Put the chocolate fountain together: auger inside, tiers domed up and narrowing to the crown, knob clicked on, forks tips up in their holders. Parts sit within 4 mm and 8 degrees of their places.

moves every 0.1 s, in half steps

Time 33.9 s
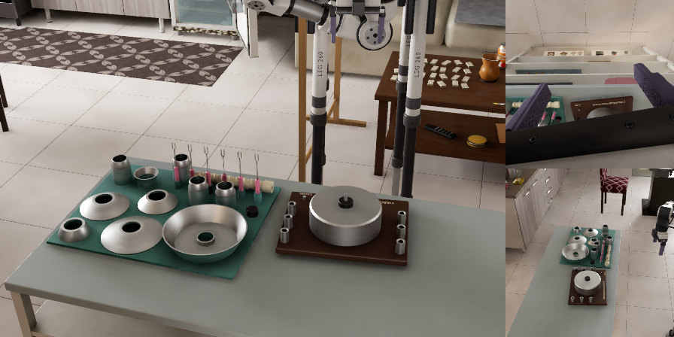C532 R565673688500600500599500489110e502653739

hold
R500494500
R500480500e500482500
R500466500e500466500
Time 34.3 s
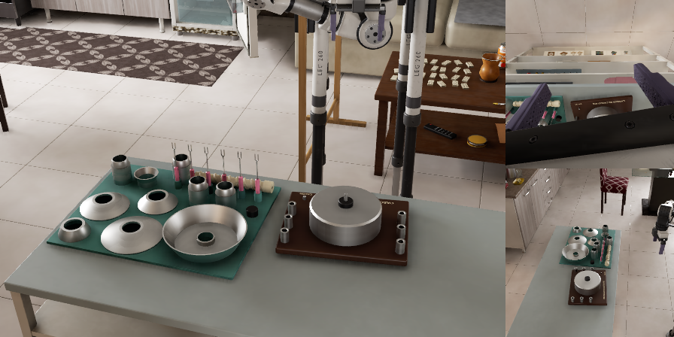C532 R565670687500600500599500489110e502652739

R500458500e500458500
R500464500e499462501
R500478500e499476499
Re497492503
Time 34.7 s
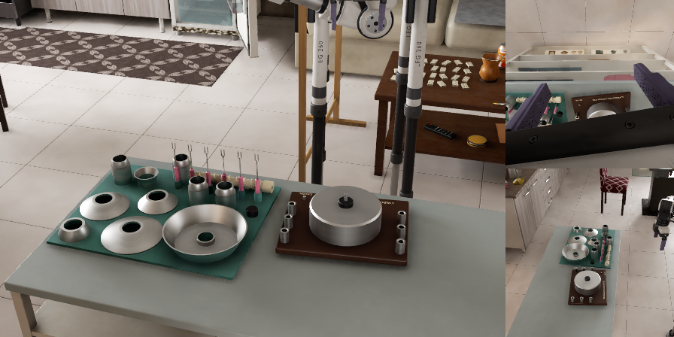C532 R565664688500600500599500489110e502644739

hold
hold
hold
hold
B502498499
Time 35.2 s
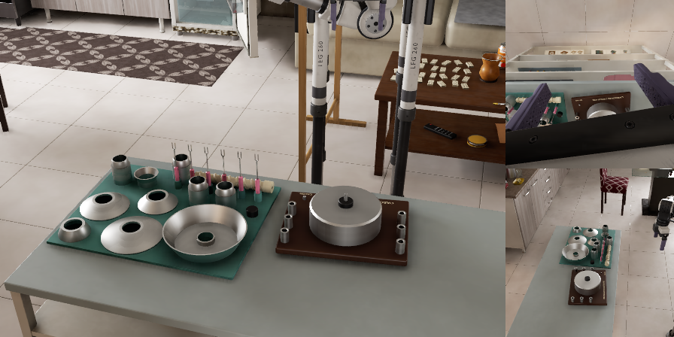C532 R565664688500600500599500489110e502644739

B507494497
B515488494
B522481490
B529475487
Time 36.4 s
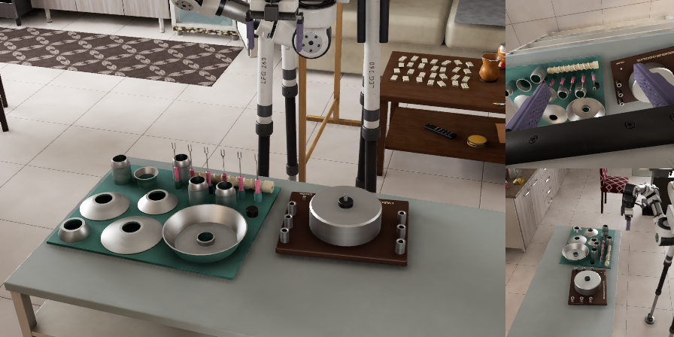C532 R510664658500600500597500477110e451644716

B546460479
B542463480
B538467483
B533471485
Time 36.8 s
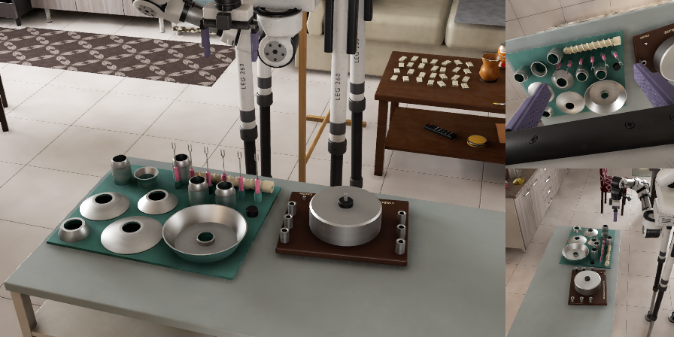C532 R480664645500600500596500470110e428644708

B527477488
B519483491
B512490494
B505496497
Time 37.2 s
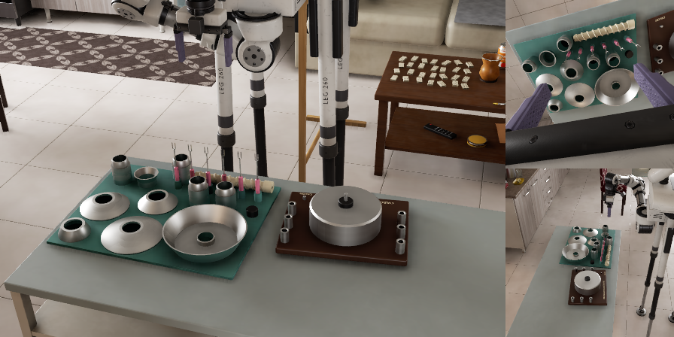C532 R468664640500600500595500468110e416644705

hold
hold
hold
hold
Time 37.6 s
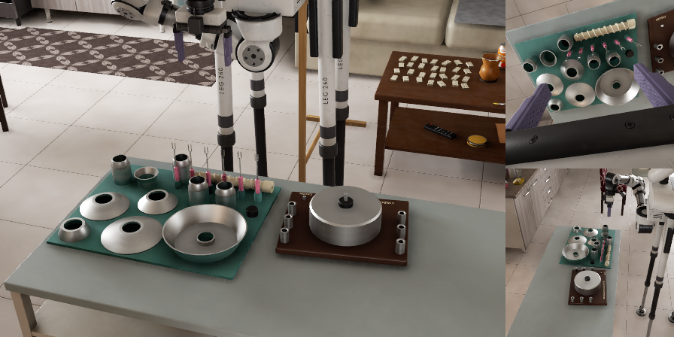C532 R467664640500600500595500468110e416644705

hold
hold
hold
R503494497e506486503
R507492490503500500491e511474500
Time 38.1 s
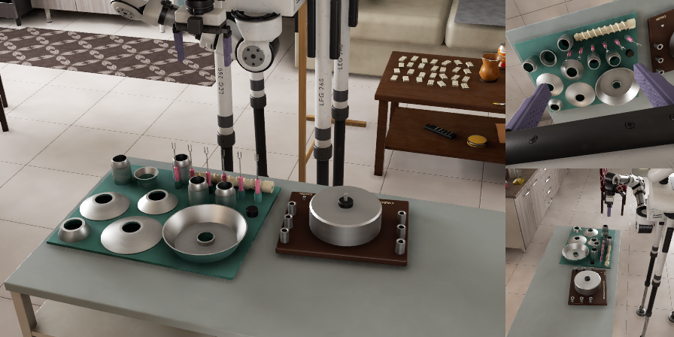C532 R467664640500600500595500468110e417643705

R513506480504500498500e508478486
R520528470506500497480e502488469
R528550458510500495500e498492449
R538564448513500495482e501492432
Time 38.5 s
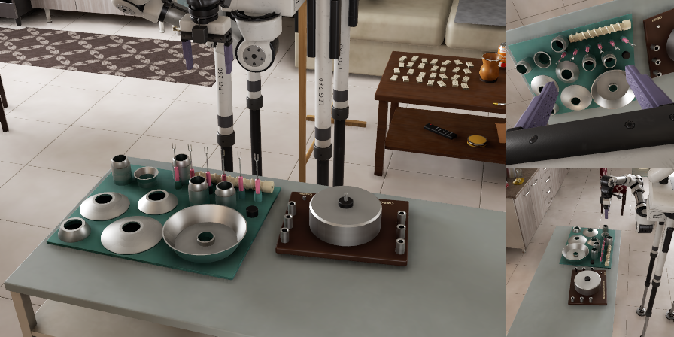C532 R470667635501600503595500468090e418639699

R542572443513500495500e502496422
R539574443513500495488e503502418
R538578445513500495500e504508416
R536580446513500495488
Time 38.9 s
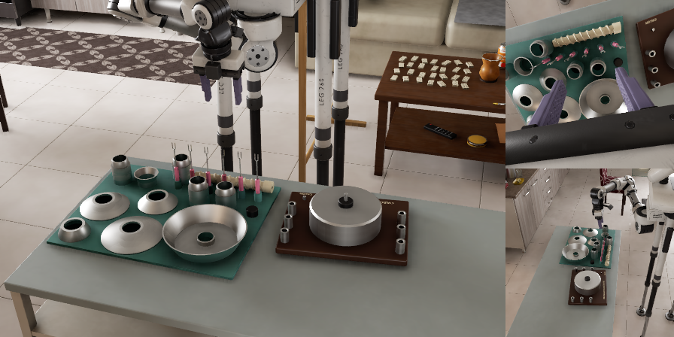C532 R479684622505599515595500468066e418639682

R536582449510500495500
R535584451510500495493
R532586454513500495500
R531590458513500495500e513538425
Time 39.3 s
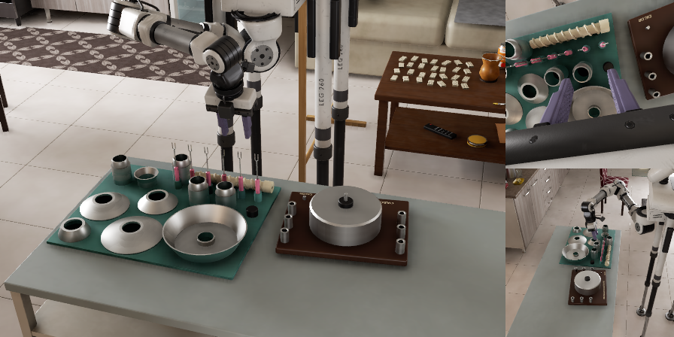C532 R485700613507597523595500468046e420646664

R527594465511500494500
R522594471513500495500
R518598475513500495500
R515598481513500495500
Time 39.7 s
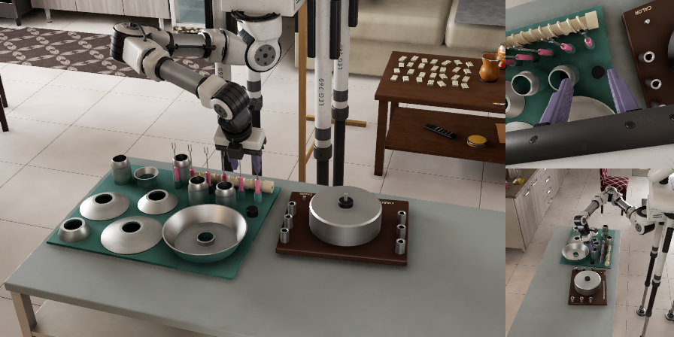C532 R491722606511593534595500468046e422657651

R510592490510500495500
R504580496508500497500
R501558499
R501538499501500499500e503518491
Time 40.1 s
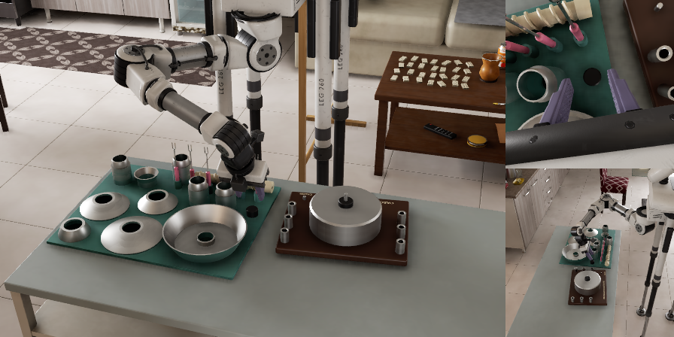C532 R492738604513591540595500468046e423667645

R500518500e503502497
Re501500499
hold
hold
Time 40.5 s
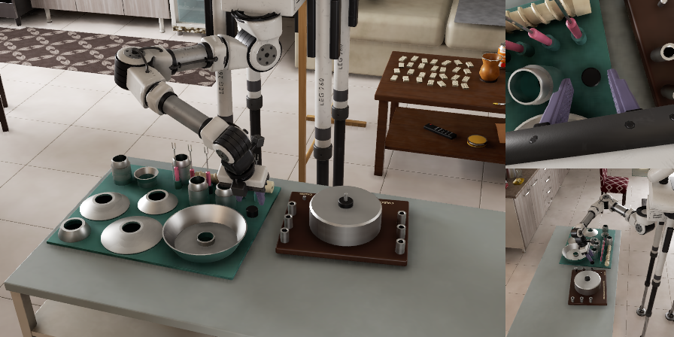C532 R492741604514591540595500468046e423668645

R501512501
R500520500
R499532501
R499538501
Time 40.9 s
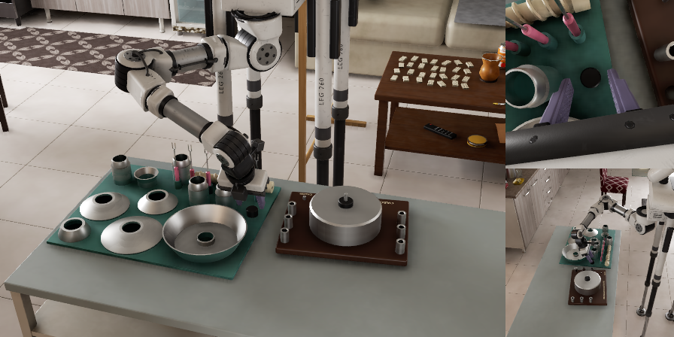C532 R492745604514591540595500468046e423670644

R500534500
R501526499
hold
R500504500
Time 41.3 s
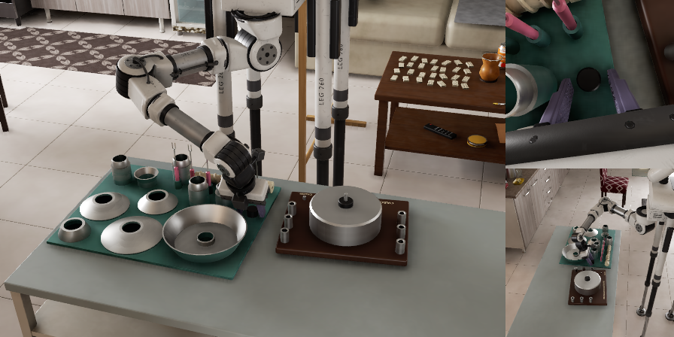C532 R492751604514591540595500468046e424673644

hold
R500500500500502500460
R500502500500500500460
R500502500500500500460
hold
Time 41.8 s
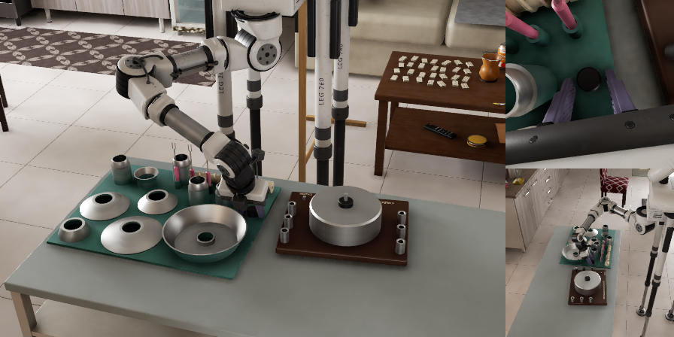C532 R492751604514591540595500468034e424673644

R500500500500500500466
hold
hold
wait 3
R500484500500502500500
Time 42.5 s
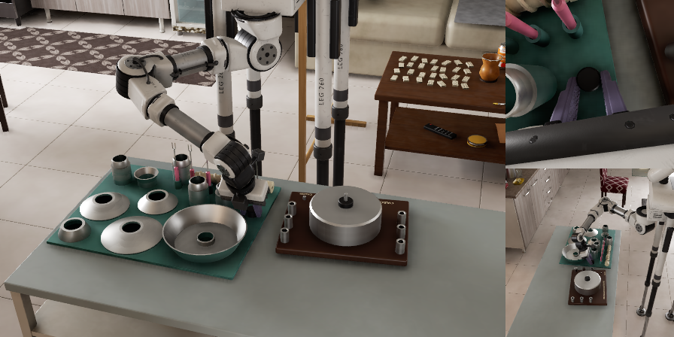C532 R492751604514591540595500468029e424673644

R501464501500504500500
R514440502500508500500
R531430505500512500500
R560440509501516501500
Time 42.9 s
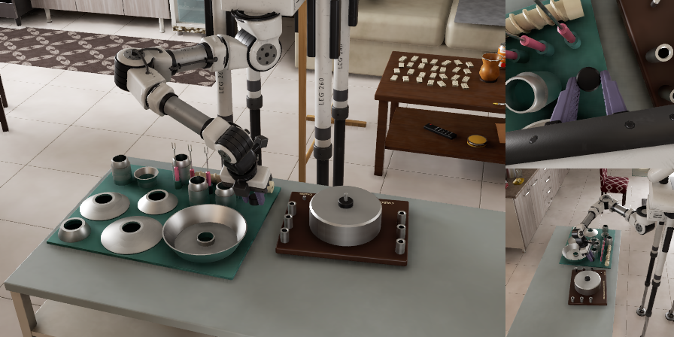C532 R494742605515591539593500464029e424668644

R581458513503518500500e524474471
R598482515501520499500
R598498515500520500500
R583518514500516500500
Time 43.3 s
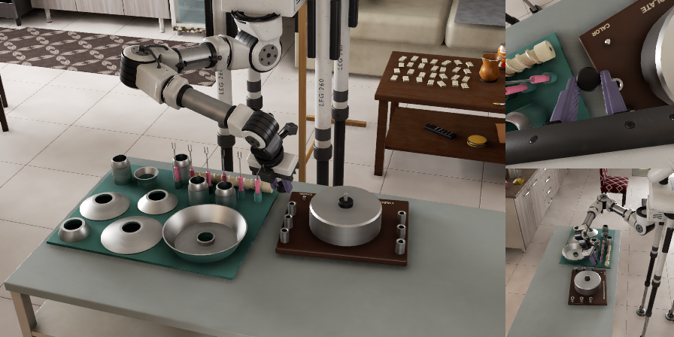C532 R514735607520591537587501450029e430665637

R560534509500512497500
R533538503500510497500
R511532500
R501518499
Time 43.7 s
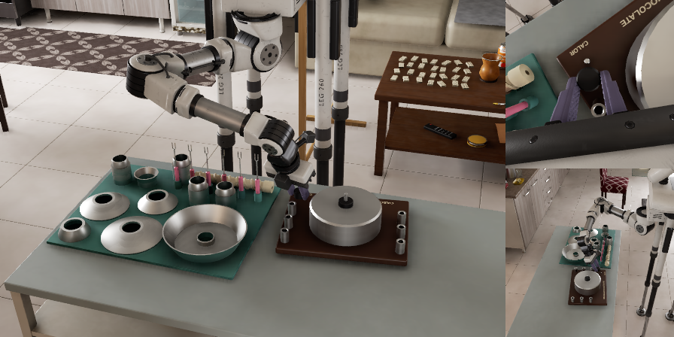C532 R522742608524591535583500444029e433668632

R500508500
hold
hold
R506500511
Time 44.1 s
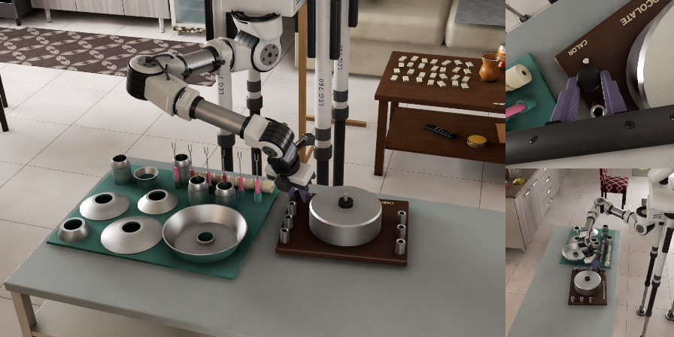C532 R523743608524591535583500444029e433669632

R514500524
R516502526
R512502522
R508504512
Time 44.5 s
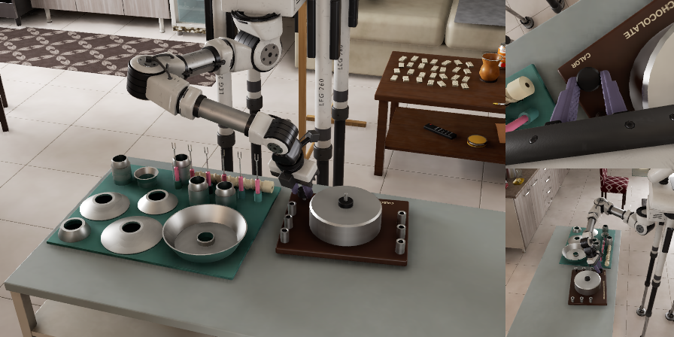C532 R525743613524591535583500444029e433669632

R503506506
R501508501
R500508500
R501508499
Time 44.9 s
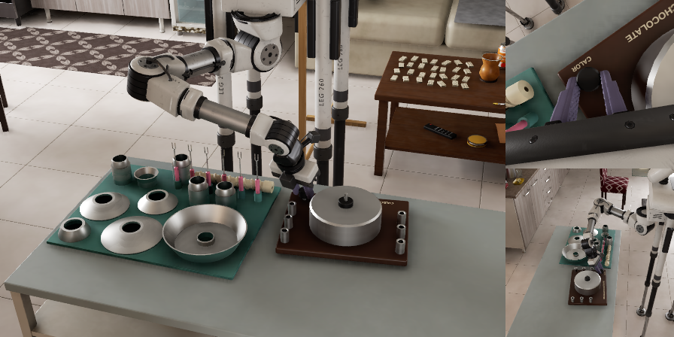C532 R526745614524591535583500444029e433670632

R500508500
hold
hold
hold
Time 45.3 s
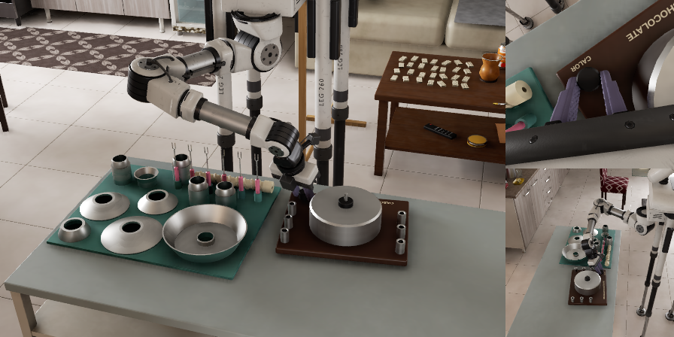C532 R526746614524591535583500444029e433670632

R500508500
R500516500
R501520499
R501518499
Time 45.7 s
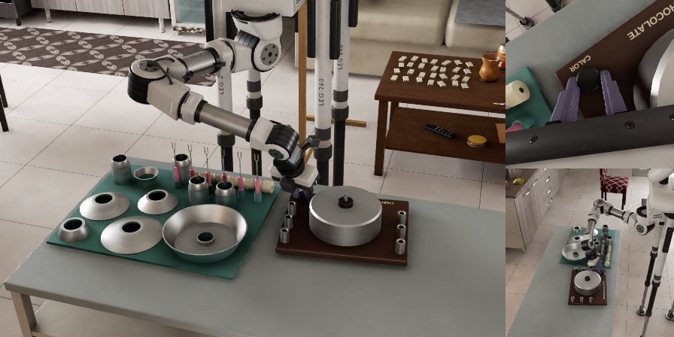C532 R526747614524590536583500444029e433671631

R500520500
hold
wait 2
R500510500
R499504499
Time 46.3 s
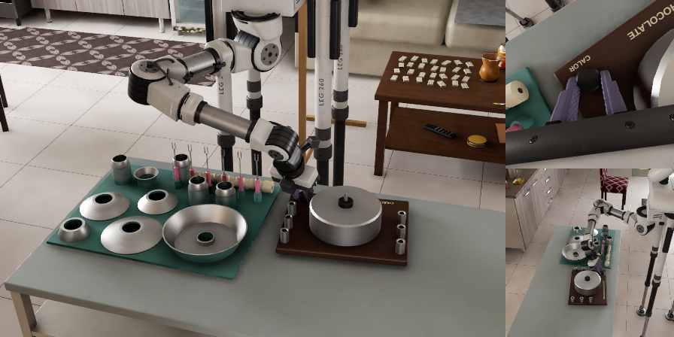C532 R526748614524590536583500444029e433672631

R499500499
R500496500
hold
hold
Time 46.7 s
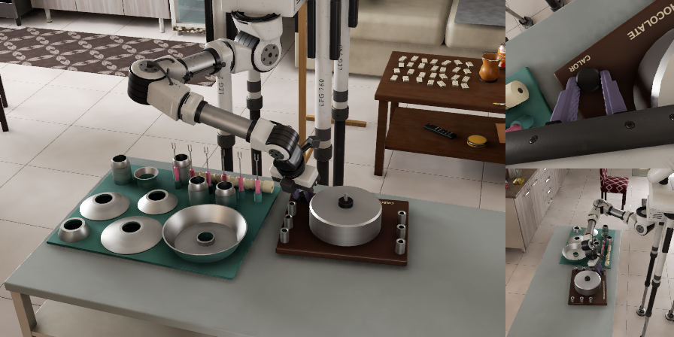C532 R526748614524591535583500444029e433671631

R500498500
R499500499500500500515
hold
hold
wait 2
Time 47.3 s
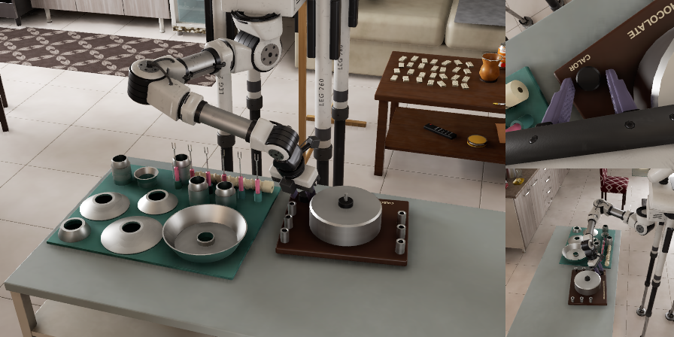C532 R526748614524591535583500444044e433671631

hold
R501498501
R501486501
R500470500500500500497
R494452495501500499500
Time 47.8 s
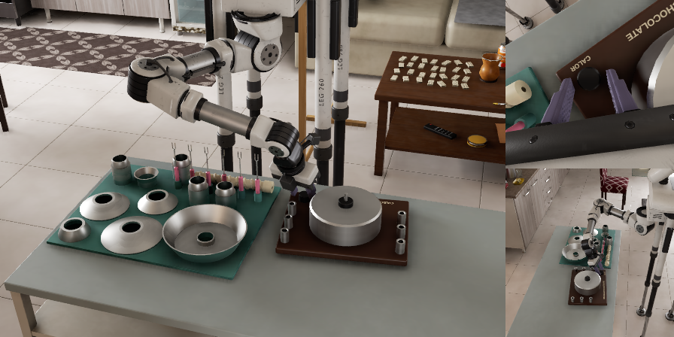C532 R526746614524591535583500444044e433670632

R487442488504500498500
R472450471506500497500
R456464456507500496500
R440478447508500494488
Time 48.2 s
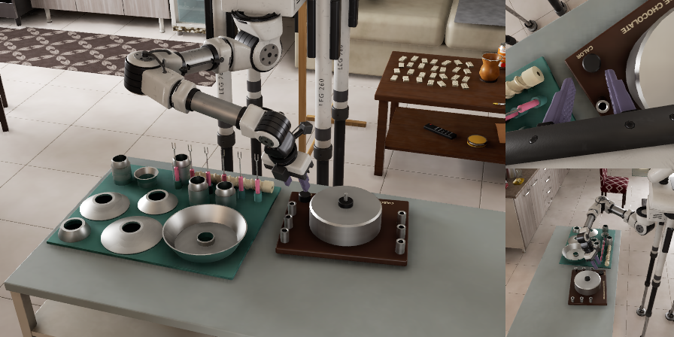C532 R520734608526589538583500444041e431667635

R428484452510500495484e484502520
R421486479508500494500
R421486511507500496500
R428486539507500496500
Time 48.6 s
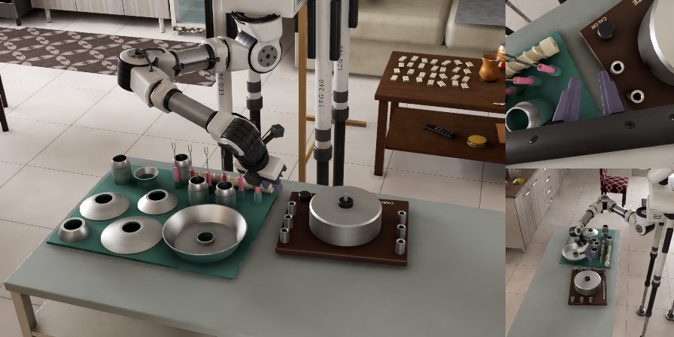C532 R506732603529586543583499444025e425668643

R437488553507500496500
R451496553507500496500
R466502542506500497500
R487512529
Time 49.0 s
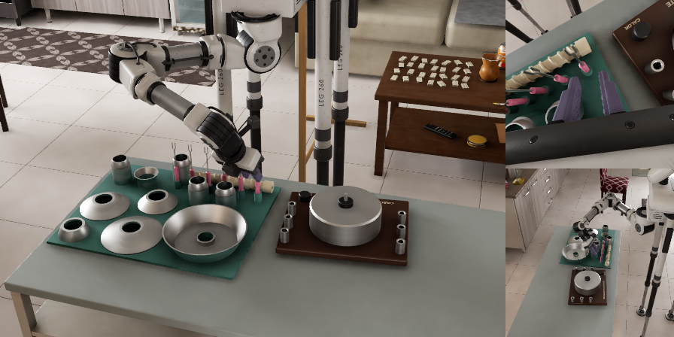C532 R494730614532582547583499444025e418669656

R499516518e499500504
R503512508
hold
R501502501
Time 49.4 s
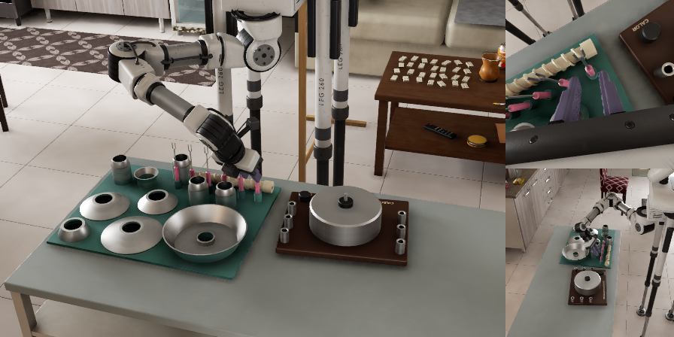C532 R494732616532582547583500444025e417669657

hold
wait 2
R503508506
R506520511
R512532517
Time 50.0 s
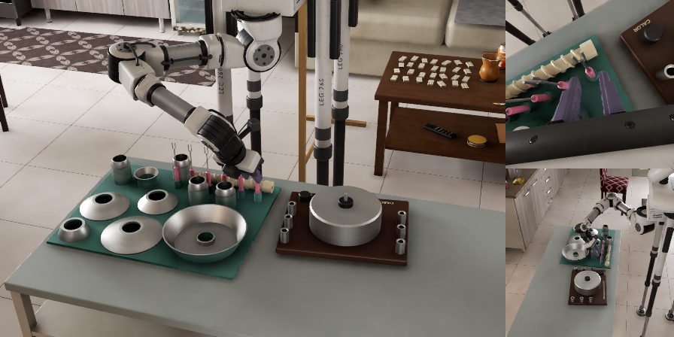C532 R495734618532582547583500444025e417670657

R512536519
R511532518
R509524514
hold
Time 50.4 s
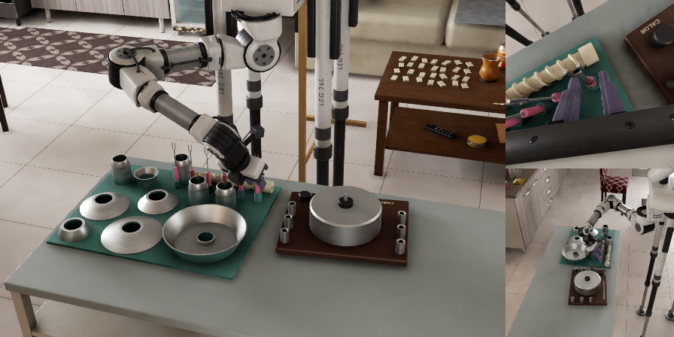C532 R497741621532582547583500444025e417673657

hold
R500500500
R500500500500500500475
R500502500
hold
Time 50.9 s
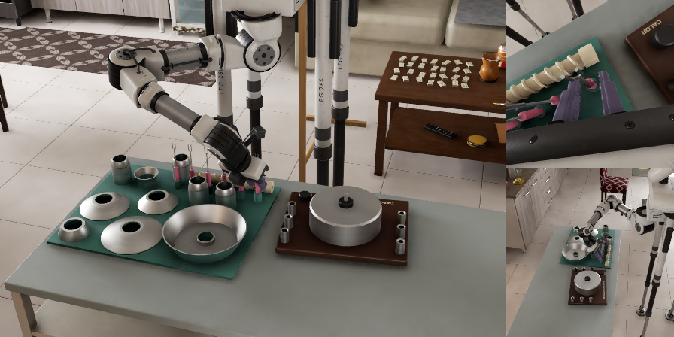C532 R497741621532582547583500444020e417673657

hold
hold
hold
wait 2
R500482500
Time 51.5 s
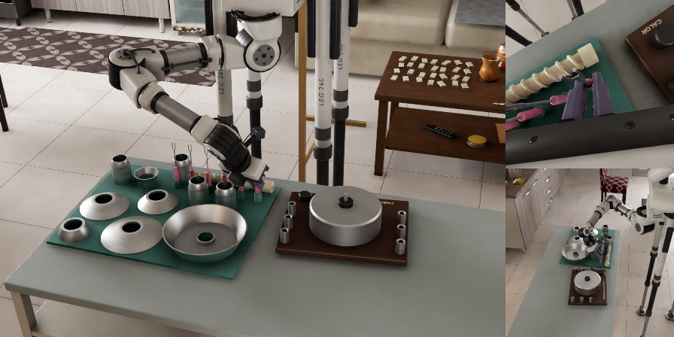C532 R497741621532582547583500444010e417674657

R501462499
R507438496
R517426488501498501500
R537432469501496499500e525468455
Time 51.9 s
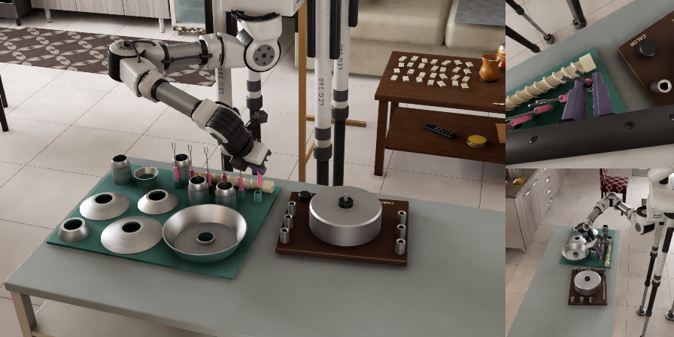C532 R499728619531582547583500445010e417668656

R558448450501496499500e541472429
R574462435
R581468431500496500500
R584474428
